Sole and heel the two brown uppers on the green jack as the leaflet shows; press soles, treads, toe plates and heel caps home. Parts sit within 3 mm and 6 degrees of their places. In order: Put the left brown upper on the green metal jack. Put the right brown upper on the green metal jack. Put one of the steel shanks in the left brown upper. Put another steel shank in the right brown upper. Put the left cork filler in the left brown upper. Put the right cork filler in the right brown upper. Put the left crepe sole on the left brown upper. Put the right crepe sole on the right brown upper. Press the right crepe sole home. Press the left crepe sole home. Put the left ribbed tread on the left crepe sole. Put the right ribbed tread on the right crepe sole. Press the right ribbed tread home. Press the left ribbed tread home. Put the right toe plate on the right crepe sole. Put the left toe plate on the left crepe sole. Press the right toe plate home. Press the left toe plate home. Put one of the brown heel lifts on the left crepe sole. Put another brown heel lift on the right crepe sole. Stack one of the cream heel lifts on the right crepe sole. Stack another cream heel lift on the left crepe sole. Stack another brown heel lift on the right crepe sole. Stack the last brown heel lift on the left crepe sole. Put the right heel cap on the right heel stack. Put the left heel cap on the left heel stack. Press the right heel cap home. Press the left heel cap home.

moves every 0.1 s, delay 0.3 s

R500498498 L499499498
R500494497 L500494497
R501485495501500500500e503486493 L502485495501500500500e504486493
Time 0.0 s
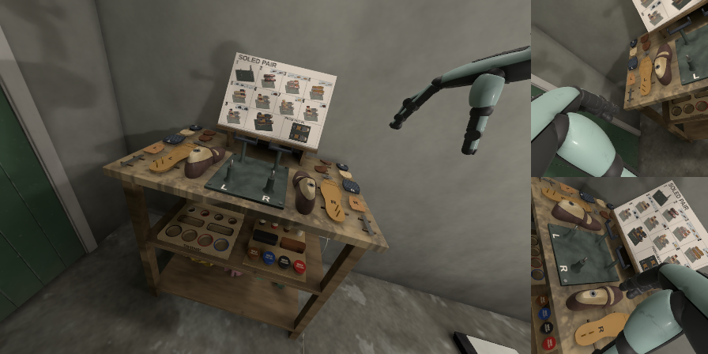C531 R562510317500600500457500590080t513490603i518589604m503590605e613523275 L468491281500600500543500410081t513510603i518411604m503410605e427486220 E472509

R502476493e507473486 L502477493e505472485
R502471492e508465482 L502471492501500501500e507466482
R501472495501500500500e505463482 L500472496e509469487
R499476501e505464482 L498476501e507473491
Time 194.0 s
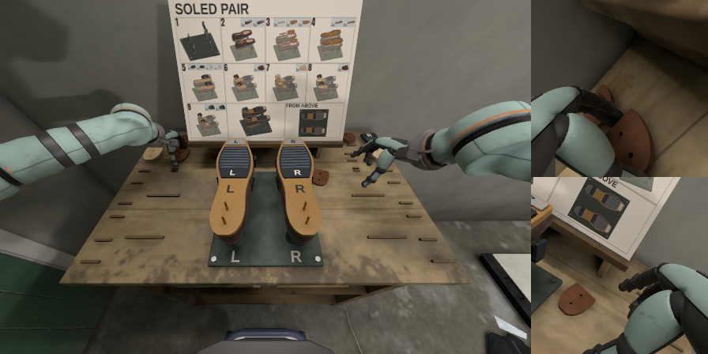C550 R552579320467594504507499600055t515501605i518588604m503549584e625540248 L425603362500600499500499400068t513501605i518421605m504420605e384551276 E500533

R495518515502504514500m501505503 L500499499
R494520519503504514500m501505503
R493520520503504514500m500505503
R493519520503504513500m500505502
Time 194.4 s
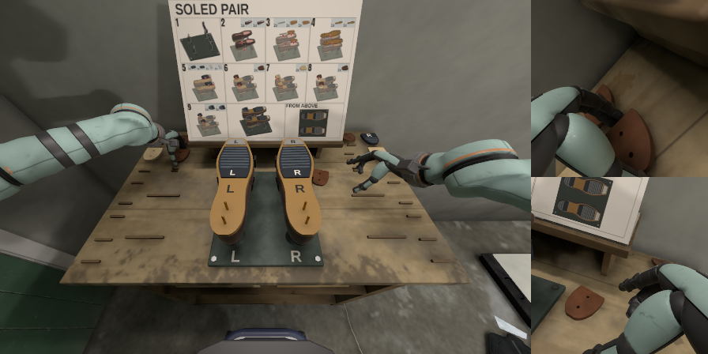C550 R552587322447584509516500599058t515501605i518589604m503554588e626542245 L425603362500600499500499400068t513501605i518421605m504420605e384551276 E500533

R494515517503504511500m500505502
R495511513502503509500m500506502
R497506507501502505500i500503499m500506502
Rm500506502
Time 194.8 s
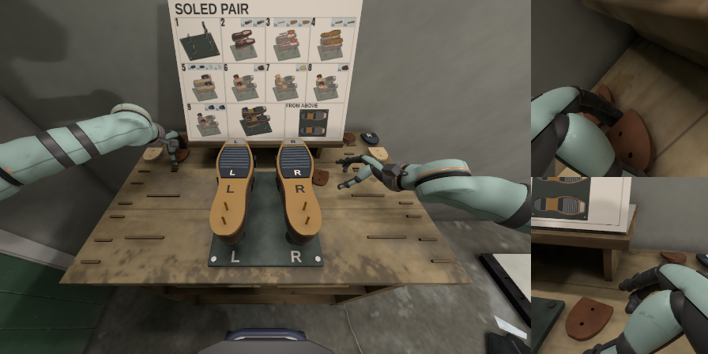C550 R549596331431571515521500598061t515501605i518589604m504560592e625555249 L425604361500600499500499400068t513501605i518421605m504420605e384551276 E500533

Rm500506502
Ri500501500m500506501
Rm500506501 Lt500498500i500504500m500503500
Ri500499500m500506501 Lt500496500i500506500m500505500
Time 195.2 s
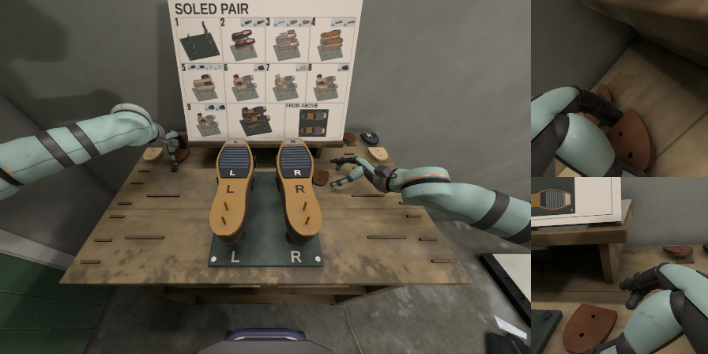C550 R547599335426565518524500597065t515501605i518591604m504567594e624562250 L425604361500600499500499400068t513501605i518421605m504420605e384551276 E500533

Ri500498501m500506501 Lt500496500m500505500
Ri499497501m500506501 Lt500496500i500506500m500505500
Ri499497501m500507500 Lt500496500i500506500m500505500
Ri500499500m500507500 Lt500501500i500501500m500505500
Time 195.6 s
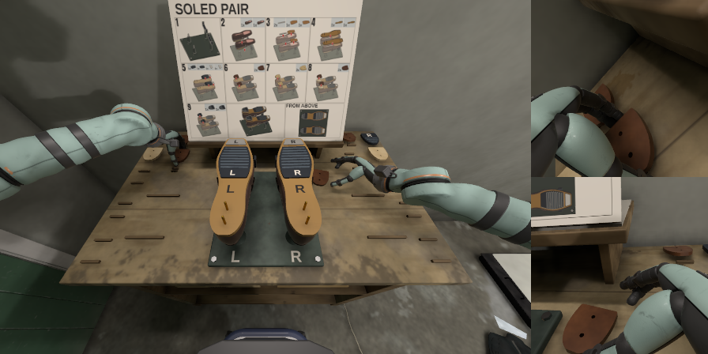C550 R547599335426565518524500597069t515501605i518591603m504574596e624562250 L425604361500600499500499400063t513499605i518424605m504422605e384551276 E500533

Ri500499500m500507500 Lm500505500
Ri500499500m500507500 Lt500495500i500503500m499500500
Ri500497501m500507499 Lt500487500i500507500m500501500
Ri500497501m500507499 Lt501482500i500510500m500502500
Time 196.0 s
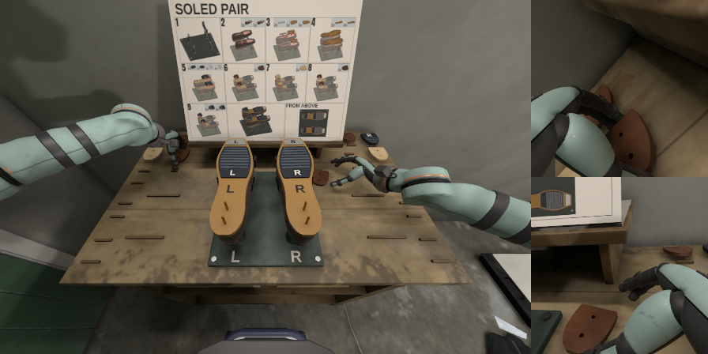C550 R547599335426565518524500597071t515501605i518588605m504582596e624562250 L425604361500600499500499400057t513498605i518428605m504428605e384551276 E500533

Rm500506499 Lt501485500m500504500
Ri500499500m500505500 Li500511499m500505499
Rm500504500 Lm500506499
Rm500503500 Li499511499
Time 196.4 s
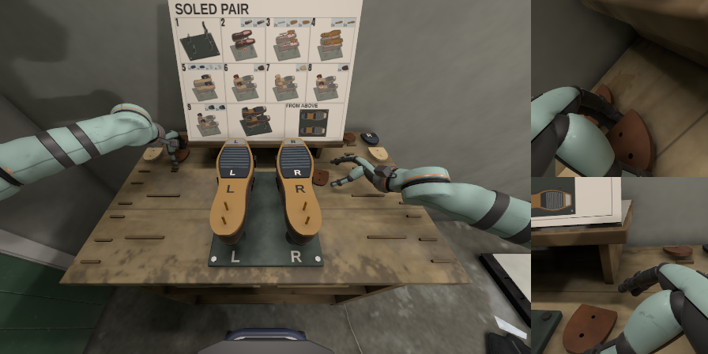C550 R547599335426565518524500597074t515501605i518586605m504590596e624562250 L425604361500600499500499400056t513496605i518428605m504427605e384551276 E500533

Ri500499500m500503500
Ri500498500 L500497499
Rm500502500 L500491499
Ri500498500m500502500 L500484498
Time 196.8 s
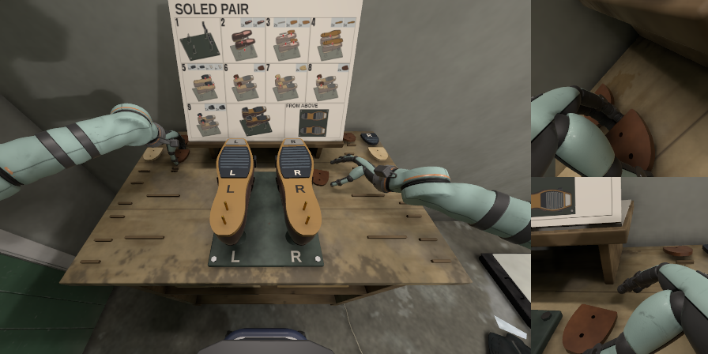C550 R547599335426565518524500597077t515501605i518584605m504596596e624562250 L425604361500600499500499400055t513496605i518429605m504428605e384551276 E500533

Ri500497500m500502500 L501477493
Rm500502500 L503472486
Rm500502500 L506470475
L510470465
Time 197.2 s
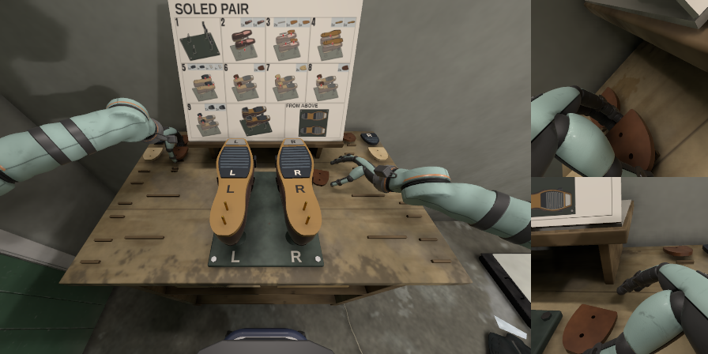C550 R547599335426565518524500597077t515501605i518582605m504599596e624562250 L425599361500600499500499400055t513496605i517429605m504428605e384549276 E500533

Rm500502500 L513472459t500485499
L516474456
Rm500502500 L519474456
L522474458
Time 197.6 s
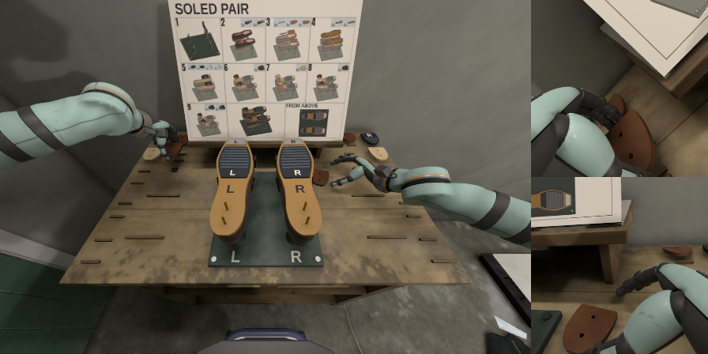C550 R547599335426565518524500597077t515501605i518579605m504601596e624562250 L428587349500600500500500400055t513496605i517429605m504428605e379542270 E500533

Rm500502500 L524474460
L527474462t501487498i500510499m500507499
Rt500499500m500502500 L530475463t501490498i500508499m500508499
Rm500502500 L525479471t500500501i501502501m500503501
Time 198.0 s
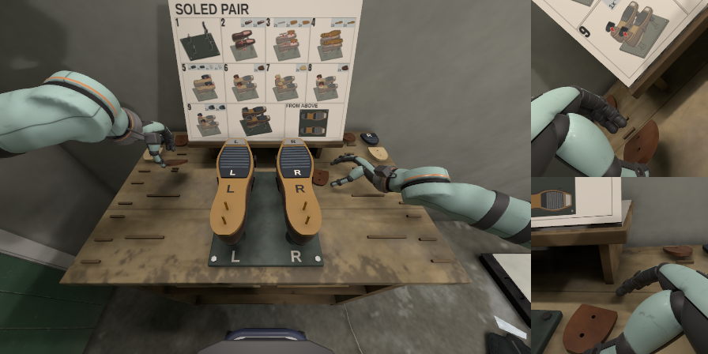C550 R547599335426565518524500597078t515501605i518579605m504603596e624562250 L437576331500600500500500400040t513486604i517436605m504432605e376535264 E500533

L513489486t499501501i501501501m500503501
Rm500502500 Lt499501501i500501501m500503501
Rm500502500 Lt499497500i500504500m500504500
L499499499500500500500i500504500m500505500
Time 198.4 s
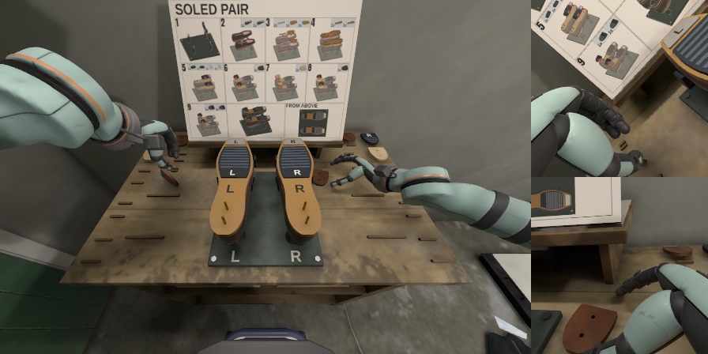C550 R547599336426565518524500597079t515500605i518579605m504605596e624562250 L447567318500600500500500400025t513478604i517443605m504438605e378529265 E500533

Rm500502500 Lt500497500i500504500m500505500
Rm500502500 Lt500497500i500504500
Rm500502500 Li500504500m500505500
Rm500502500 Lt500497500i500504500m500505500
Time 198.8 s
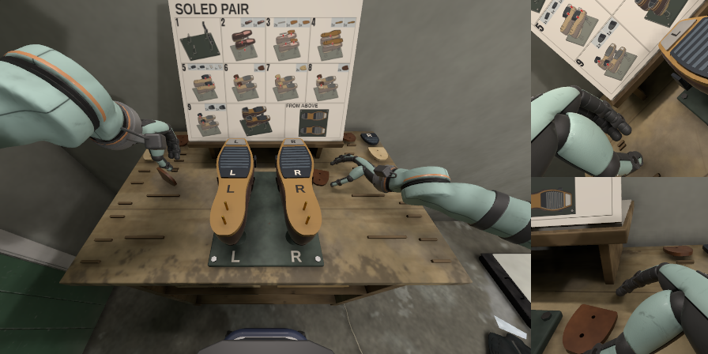C550 R547599335426565518524500597080t514500605i518579605m504608596e624562250 L448567318500600500500500400020t512477604i518446605m504442605e378528265 E500533

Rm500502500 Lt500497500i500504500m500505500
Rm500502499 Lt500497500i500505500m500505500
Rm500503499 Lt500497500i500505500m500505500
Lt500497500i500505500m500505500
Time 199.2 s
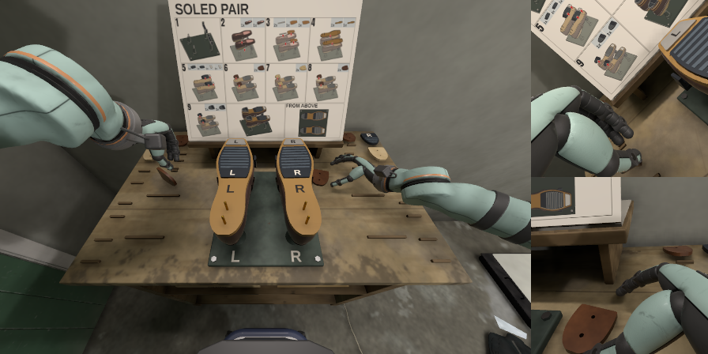C550 R547599335426565518524500597080t514500605i518579605m504610596e624562250 L448567318500600500500500400012t513474604i518451605m504448605e378528265 E500533

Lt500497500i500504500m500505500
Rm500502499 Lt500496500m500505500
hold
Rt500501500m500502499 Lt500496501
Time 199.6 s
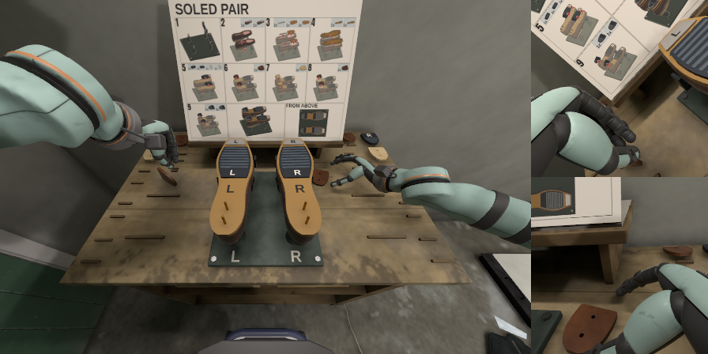C550 R547599335426565518524500597080t514500605i518579605m504614595e624562250 L448567318500600500500500400003t513471604i518456606m504454605e378528265 E500533

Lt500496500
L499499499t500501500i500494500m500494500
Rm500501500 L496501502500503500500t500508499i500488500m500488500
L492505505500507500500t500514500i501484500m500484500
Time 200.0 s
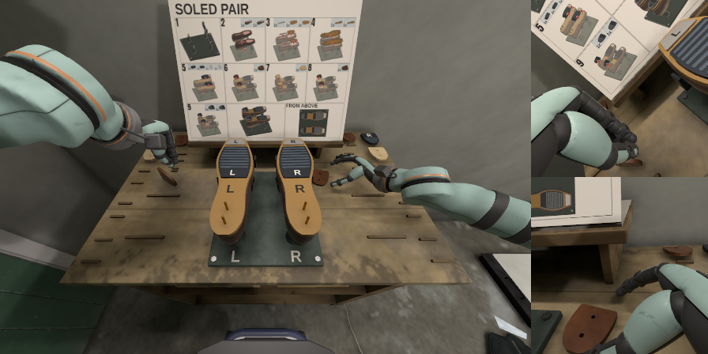C550 R547599335426565518524500597080t514500605i518579605m504615594e624562250 L448567318500600500500500400000t513468605i518457606m504458605e378528265 E500533

Rm500501500 L486509509500511500500t500516500i500484500m500484500
Rm500502499 L482512512500513500500
L479515514501515499500t500506500
Rm500502499 L477516515501517499500
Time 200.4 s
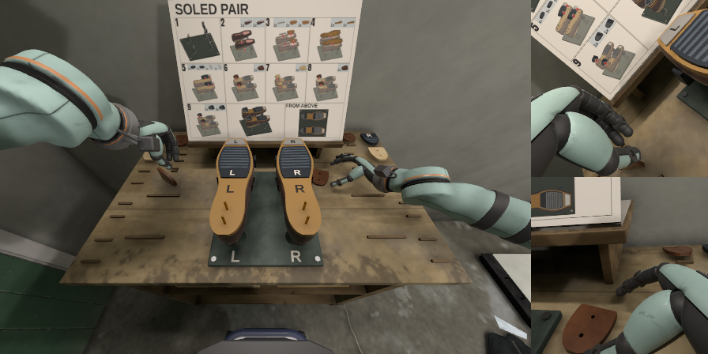C550 R547599335426565518524500597080t515501605i518579605m504617594e624562250 L445569320500600499493499400017t513475604i518445606m504446605e377530264 E500533

L477515516501517500500
Rm500502499 L478515516500517500500
L479514514500516500500
Rm500502499 L482512512501514500500
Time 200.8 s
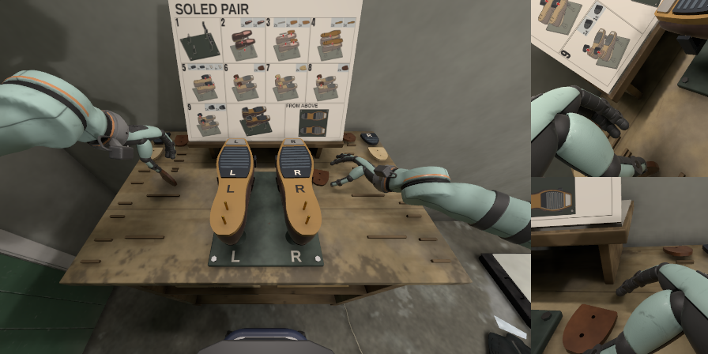C550 R547599335426565518524500597080t515501605i518579605m503619593e624562250 L436577326500600500470500405034t513484605i518438606m504438605e372534257 E500533

L488510508501510501500
Rm500502499 L493508504501507501500
Rt500499500
Rm500502499
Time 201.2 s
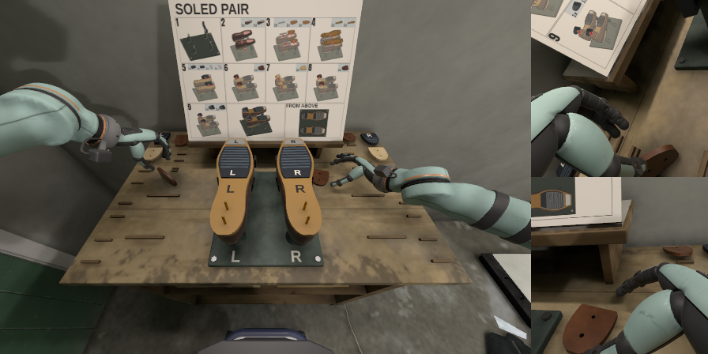C550 R547599335426565518524500597080t515501605i518579605m503621591e624562250 L428583333501600500449500414034t513484605i518438606m504437605e370538255 E500533

Rt500498499
Rt500497499m500502499
R498499499m500502499 L500500499
R492502501499501500500m500502498 L500506499
R486505503m500503498 L500512498
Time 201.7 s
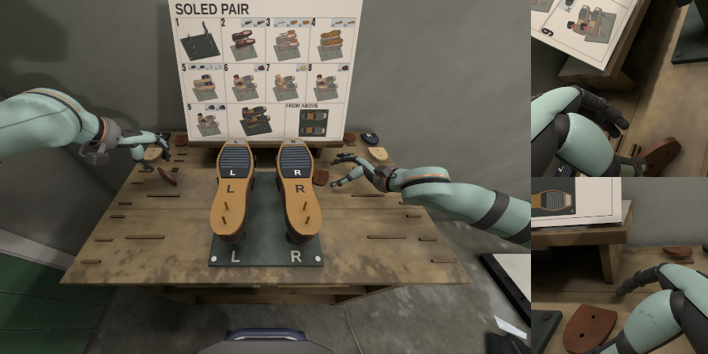C550 R547599335426565518524500597080t515500605i518579605m503623590e624562250 L427585334500600500446500416034t513484605i518438606m504437605e370539255 E500533

R484508503499502499500t500499500m500503497 L500515498499500500500
R486509502t499498500 L501515499
R492510501499501500500 L501514499
R497510500t499497499m500501499 L501511498500499500500
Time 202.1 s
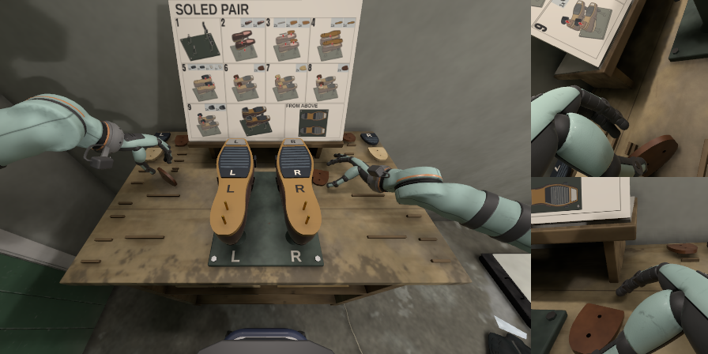C550 R544601336426565518525501597080t515497604i518579605m503626588e622565253 L426588334500600500446500416034t513484605i518438606m504437605e370540255 E500533

R499505499t500496499 L500505498
Rt499495499
Rt498495499 L500499499
R500500499
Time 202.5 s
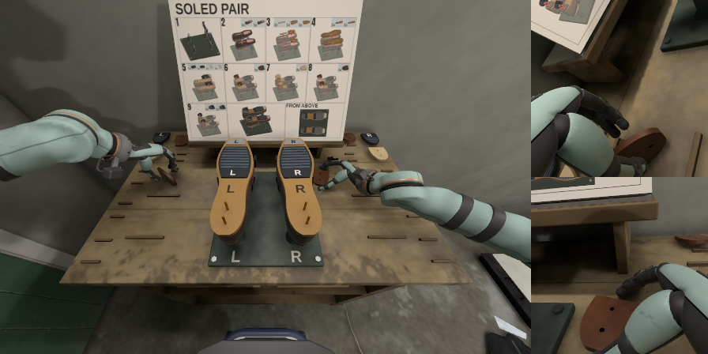C550 R540606337427566519527502596080t514495604i518579605m503628586e620571255 L427594333500600499446499416034t513484605i518438606m504437605e370542255 E500533

Rt498495499i499493501
Rt499499500
hold
Rt499500500
Ri499495500
hold
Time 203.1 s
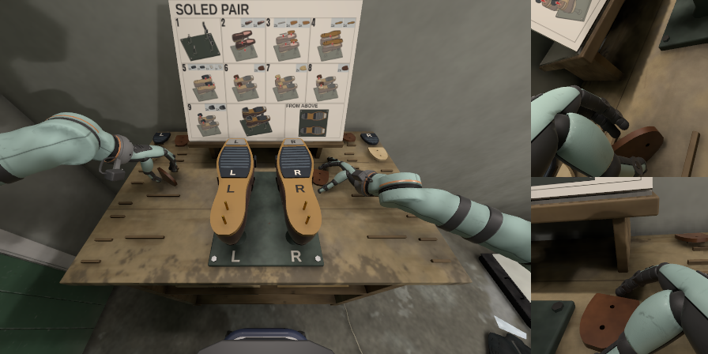C550 R540606338427565519527502596080t513488602i518578606m503629586e619572255 L427595333500600499447499415034t513484605i518438606m504437605e370543256 E500533

Rt498500499
Ri499497500
Ri499498500
Rt499500500
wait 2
Lt500496500i500505500m500503500
